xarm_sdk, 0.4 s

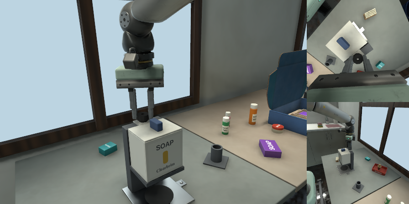R 474 111 219, 0 0 -100, 57 82 0, 29. Camera 38 348 413, 81 -50 -31, -54 -84 -4
arm.set_servo_cartesian([474.5, 111.4, 219.4, -179.9, -0.1, 145.2])
arm.set_gripper_position(227)

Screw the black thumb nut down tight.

arm.set_servo_cartesian([474.5, 111.3, 226.4, -179.9, -0.1, 146.1])
arm.set_gripper_position(343)
